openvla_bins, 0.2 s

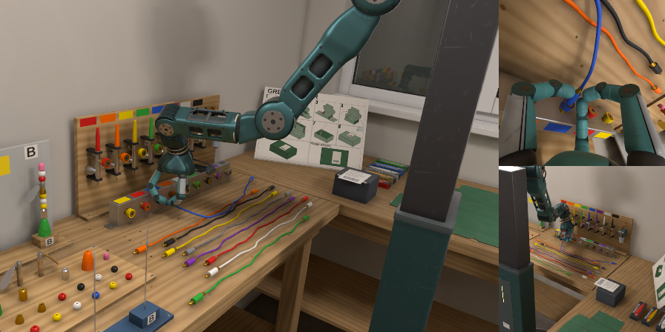R -219 105 1224, -23 96 16, -40 6 -92, 12, tips 0 -20 135, 9 5 135, -11 6 136. Base. Camera 1403, 10 -94 -32

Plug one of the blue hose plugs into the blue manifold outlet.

137 116 124 129 129 128 58 128 125 129 134 132 129 122 131 128 128 128 128
